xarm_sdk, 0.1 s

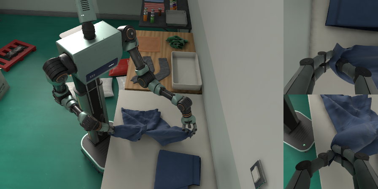R 278 -108 122, 4 51 -86, 77 53 35, 0, tips 0 -1 143, 12 11 147, -12 11 146. L 658 262 122, 41 2 -91, -69 -65 -32, 0, tips 0 13 145, 12 0 147, -12 1 146. Base. Camera 960 -511 1336, -47 47 -74, 70 71 1
right.set_servo_cartesian([278.3, -108.2, 122.1, 157.9, -22.2, 133.0])
right.set_gripper_position(0)
right.move_thumb(0.0, -1.3, 143.0)
right.move_index(11.5, 10.9, 146.6)
right.move_middle(-11.5, 11.3, 146.2)
left.set_servo_cartesian([657.6, 262.4, 121.9, -160.5, -14.6, -51.9])
left.set_gripper_position(0)
left.move_thumb(0.0, 12.7, 145.4)
left.move_index(11.5, -0.3, 146.7)
left.move_middle(-11.5, 0.6, 146.3)
base.move(0.0, 0.0, 0.0)

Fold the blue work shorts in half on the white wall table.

right.set_servo_cartesian([275.0, -111.0, 123.4, 158.5, -22.3, 133.2])
right.move_thumb(0.0, 22.8, 125.7)
right.move_index(11.5, -12.3, 134.6)
right.move_middle(-11.5, -12.6, 134.5)
left.set_servo_cartesian([663.9, 271.9, 124.9, -158.3, -15.3, -52.4])
left.move_thumb(0.0, -17.3, 127.9)
left.move_index(11.5, 22.5, 132.4)
left.move_middle(-11.5, 22.1, 133.0)
base.move(0.0, -0.1, 0.0)
